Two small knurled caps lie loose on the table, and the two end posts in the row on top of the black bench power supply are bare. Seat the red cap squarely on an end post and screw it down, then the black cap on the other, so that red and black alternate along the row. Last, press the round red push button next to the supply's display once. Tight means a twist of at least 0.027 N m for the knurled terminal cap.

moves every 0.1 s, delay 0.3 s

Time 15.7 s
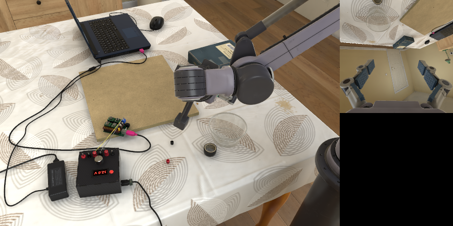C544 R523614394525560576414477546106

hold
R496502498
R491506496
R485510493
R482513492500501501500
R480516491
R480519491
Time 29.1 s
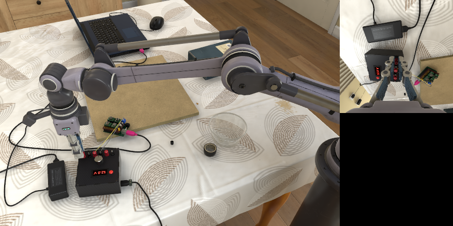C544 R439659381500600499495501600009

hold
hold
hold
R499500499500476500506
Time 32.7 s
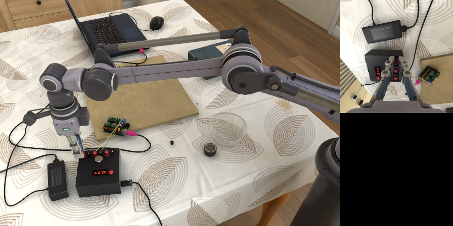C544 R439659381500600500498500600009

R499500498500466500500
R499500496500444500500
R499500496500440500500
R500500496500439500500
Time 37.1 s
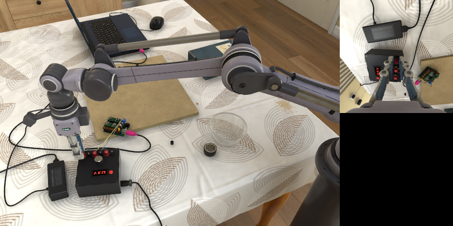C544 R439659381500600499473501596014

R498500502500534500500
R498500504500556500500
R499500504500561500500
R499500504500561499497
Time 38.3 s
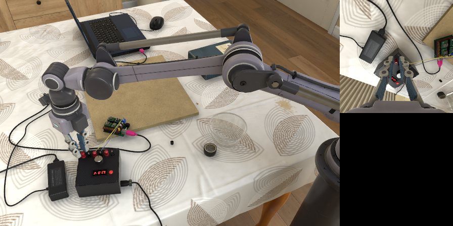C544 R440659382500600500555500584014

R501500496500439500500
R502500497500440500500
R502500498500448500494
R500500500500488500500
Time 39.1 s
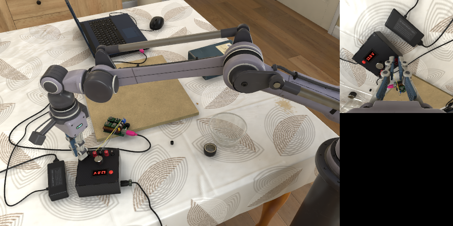C544 R440659380500600500423500564009

R500500504500559500500
R501500504500559500500
R501500503500554500500
R501500502500534500500
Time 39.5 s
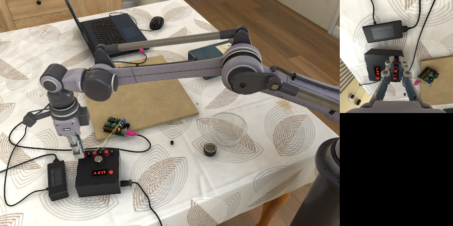C544 R439660381500600500483500599009

R500500501500513500500
hold
hold
hold
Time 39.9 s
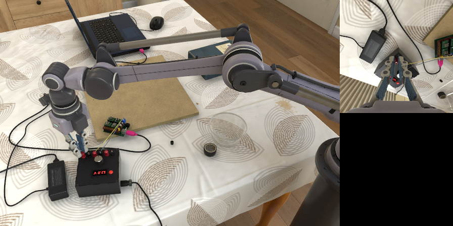C544 R440660382500600499562501579009

R499500499501476500505
R499500497500452500500
R499499496500442500500
R499499496500442500500
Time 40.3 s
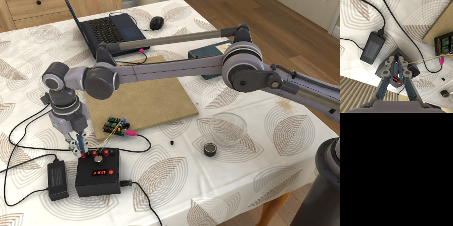C544 R440660382500600500561501580009

R500500496500442500500
R502501497500442500500
R502500497500441500500
R502500497500450500494
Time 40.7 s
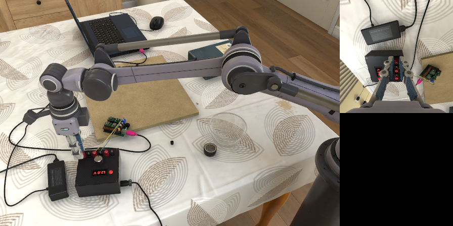C544 R439659381500600500481500598014

R501500499500490500500
R499500502500534500500
R498500503500557500500
R498500504500561500500
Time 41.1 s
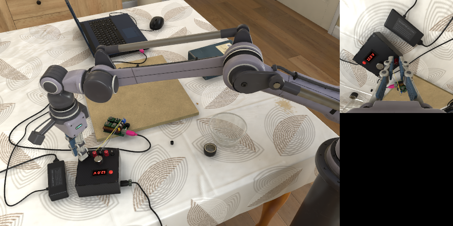C544 R440659380500600500420500560010

R499500504500560500497
R500500504500561500500
R501500504500561500500
R501500503500552500505
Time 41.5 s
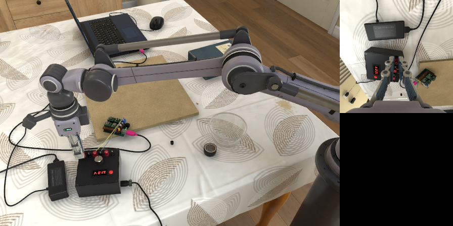C544 R439660381500600500476500597009

R500500500501511500500
R499500498501466500500
R499500496500444500500
R500500496500440500500
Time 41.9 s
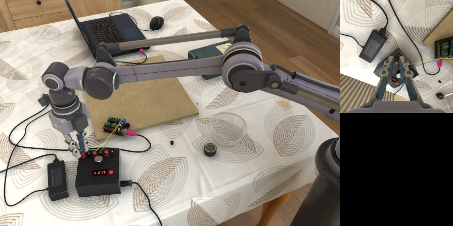C544 R440660382500600499559501581014

R500500496500439500500
R501500497500439500500
R502500497500440500500
R502500497500448500494
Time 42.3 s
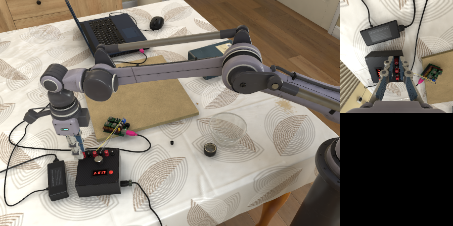C544 R439660381500600500495500600014

R500500499500489500500
R499500502500534500500
R498500503500556500500
R498500504500560500500
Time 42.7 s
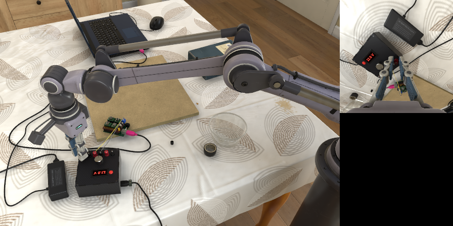C544 R440660380500600500420500560014

R499500504500560500500
R500500504500560500500
R501500504500561500500
R502500503500553500505
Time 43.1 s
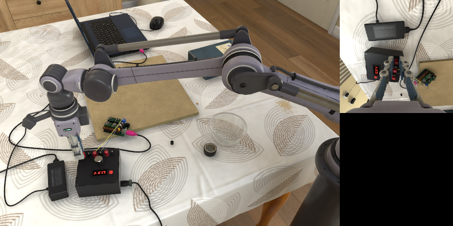C544 R439660381500600500476500597014

R501500500500511500500
R499500498500466500500
R499500496500444500500
R499500496500439500500
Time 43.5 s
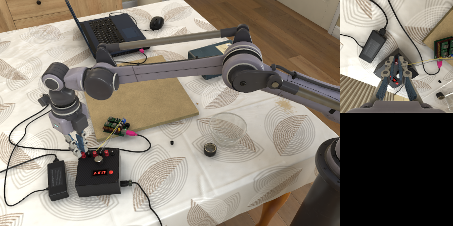C544 R440660382500600500557500582009

R500500496500439500500
R501500496500440500500
R502500497500440500500
R502500498500448500494
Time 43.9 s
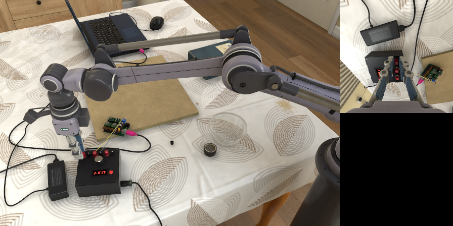C544 R439660381500600500495500600015

R501500500500488500500
R499500501500532500500
R498500503500554500500
R498500503500558500500
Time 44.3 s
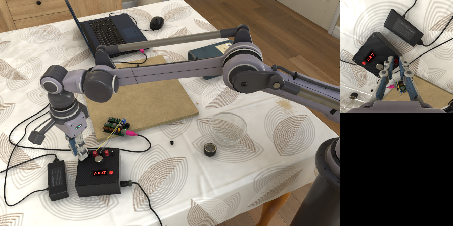C544 R440660380500600500420500560010

R499500504500559500497
R500500504500559500500
R501500503500558500500
R501500503500554500500
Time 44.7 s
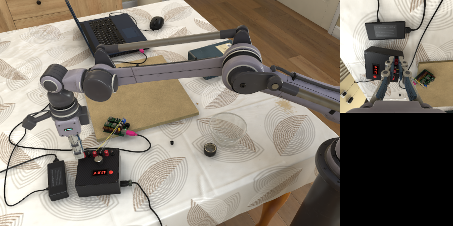C544 R439660381500600500473500596009

R501500502500534499500
R501500500500513500500
R500500500500502500500
hold
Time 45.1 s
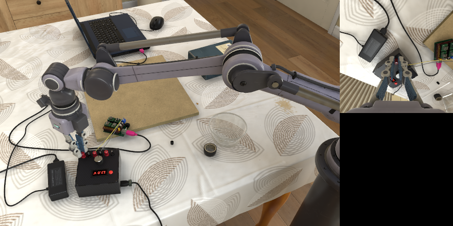C544 R440660382499600500554500584009

hold
R499500498500476500506
R499500497500452500500
R499500496500442500500
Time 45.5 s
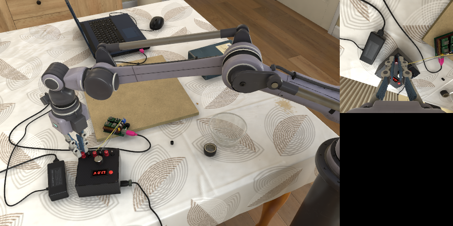C544 R440660382500600500563500578009

R500500497500442500500
R500500496500442500500
R501500497500442500500
R502500497500442500500
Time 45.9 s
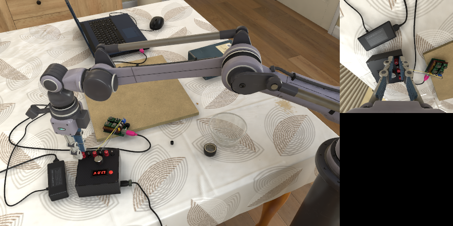C544 R439660381500600500513500599015

R502500498500450500493
R500500499500490500500
R499499502500534500500
R498500503500556500500
